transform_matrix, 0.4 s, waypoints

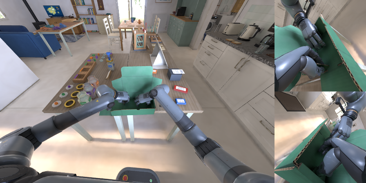R 565 -3 841, 28 7 -96, -13 99 4, 54, tips 17 10 124, 27 80 124, 6 81 125, -16 81 121. L 563 139 862, 33 12 -94, -37 93 -1, 2, tips 17 -38 122, 24 -57 124, 6 -57 125, -13 -57 122. Base. Head 4 45. Camera 127 6 1421, 70 5 -71, 7 -100 0
right matrix: -0.952 -0.126 0.278 0.565 -0.109 0.991 0.074 -0.003 -0.285 0.041 -0.958 0.841; gripper: 0.054; thumb: 0.017 0.010 0.124; index: 0.027 0.080 0.124; middle: 0.006 0.081 0.125; ring: -0.016 0.081 0.121
left matrix: -0.869 -0.371 0.327 0.563 -0.352 0.928 0.118 0.139 -0.348 -0.013 -0.938 0.862; gripper: 0.002; thumb: 0.017 -0.038 0.122; index: 0.024 -0.057 0.124; middle: 0.006 -0.057 0.125; ring: -0.013 -0.057 0.122
base: 0.000 0.000 0.000
head: 0.069 0.792

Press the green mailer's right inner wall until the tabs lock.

right matrix: -0.956 -0.129 0.265 0.566 -0.111 0.991 0.080 -0.005 -0.272 0.047 -0.961 0.826; gripper: 0.051; thumb: 0.017 0.014 0.123; index: 0.027 0.080 0.125; ring: -0.015 0.081 0.121
left matrix: -0.955 -0.294 0.046 0.545 -0.293 0.956 0.025 0.153 -0.052 0.011 -0.999 0.909; gripper: 0.016; thumb: 0.017 -0.032 0.122; index: 0.025 -0.063 0.124; middle: 0.006 -0.063 0.124; ring: -0.014 -0.064 0.121
head: 0.067 0.794
